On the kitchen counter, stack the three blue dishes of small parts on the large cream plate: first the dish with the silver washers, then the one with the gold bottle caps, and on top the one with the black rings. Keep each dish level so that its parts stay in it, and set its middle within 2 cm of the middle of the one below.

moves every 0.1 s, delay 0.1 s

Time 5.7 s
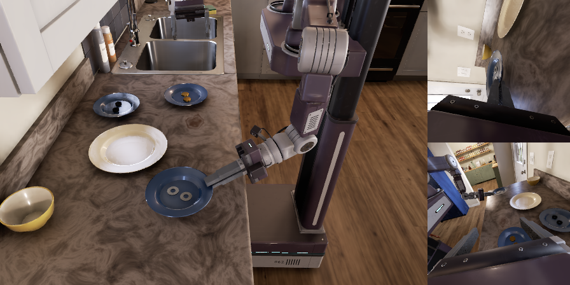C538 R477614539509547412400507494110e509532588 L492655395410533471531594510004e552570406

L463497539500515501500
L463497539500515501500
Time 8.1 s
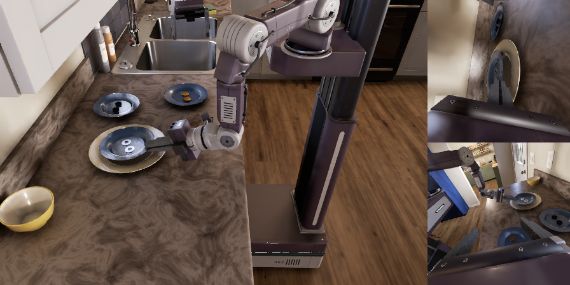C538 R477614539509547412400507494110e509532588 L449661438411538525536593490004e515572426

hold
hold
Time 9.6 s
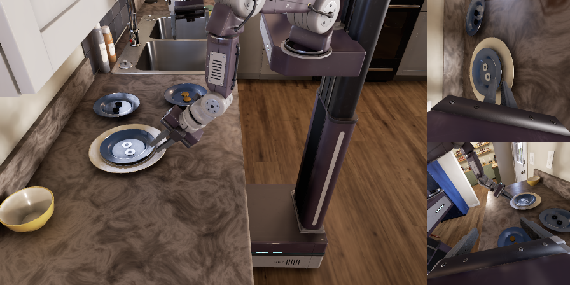C538 R477614539509547412400507494110e509532588 L456659436433571519569570481013e513549433

L528477507499505496507
L528479524499510496500
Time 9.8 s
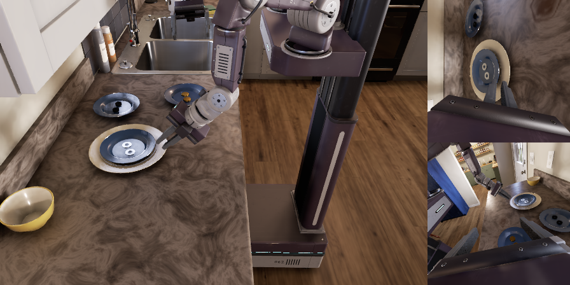C538 R477614539509547412400507494110e509532588 L461655436435573519570568479013e516544432

L527485539498513496500
L525490549498515497500
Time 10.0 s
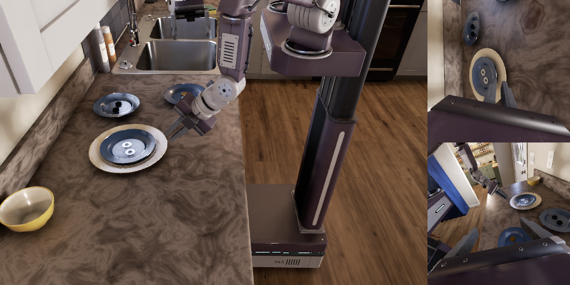C538 R477614539509547412400507494110e509532588 L467651442438575523570566473020e518538433

L523494552499516498500
L522497554501516499500
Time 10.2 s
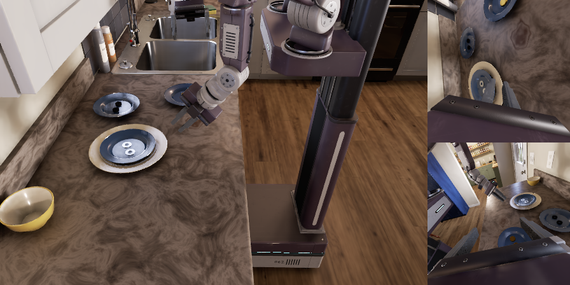C538 R477614540509547412400507494110e509532588 L472649452443577528568564464020e518534437

L521499554502516501500
L519501554504516504500
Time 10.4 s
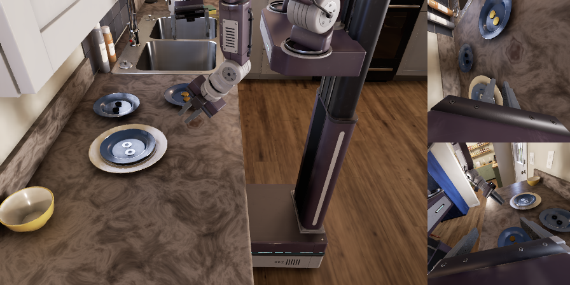C538 R477614540509547412400507494110e509532588 L476649463447577535564564457020e517533441

L518503554505516506500
L517506554507516507500
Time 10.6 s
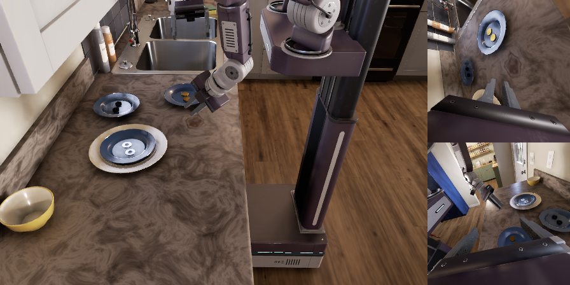C538 R477614540509547412400507494110e509532588 L479649474448574542557567452020e514534443

L515509553509516508500
L512511547510514508500
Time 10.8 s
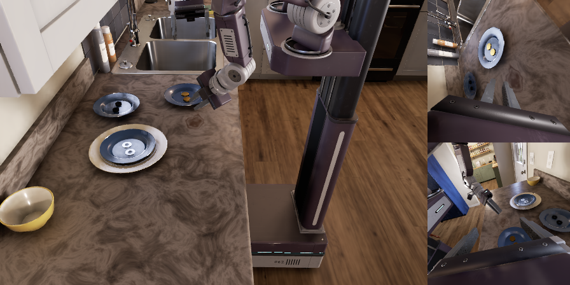C538 R477614540509547412400507494110e509532588 L483651485450570552548572449020e510539445

L510513540509512507500
L507512529507509505500
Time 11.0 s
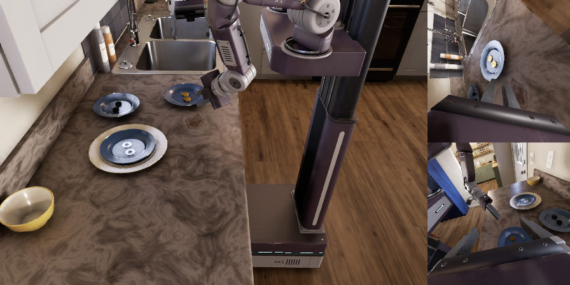C538 R477614540509547412400507494110e509532588 L485653494452563561539577450020e505546446

L504509519505507503500
L502505509503504502500
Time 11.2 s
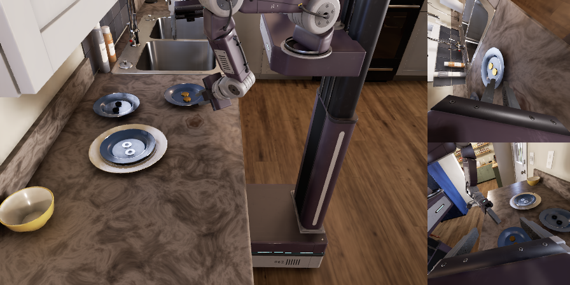C538 R477614540509547412400507494110e509532588 L485656500454559566534581451020e502553448

hold
hold
